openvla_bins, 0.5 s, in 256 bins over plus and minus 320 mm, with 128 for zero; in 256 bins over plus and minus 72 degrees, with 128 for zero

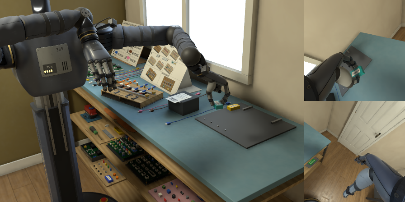R -155 -66 1119, 5 92 40, 52 32 -79, 96, tips 15 -12 123, 21 106 124, 4 106 125, -13 107 122, -28 104 102. L 259 4 1334, 5 92 40, -98 13 -18, 24, tips 14 -27 124, 23 -66 125, 6 -66 125, -10 -43 56, -22 -41 51. Base. Camera 1544, -5 -92 -40

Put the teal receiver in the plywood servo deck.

128 128 128 128 128 128 255 128 128 128 128 128 128 128 128 128 128 128 128 128 128 128 116 121 118 129 149 136 23 128 128 128 128 128 128 128 128 128 128 128 128 128 128 128 128 128 128
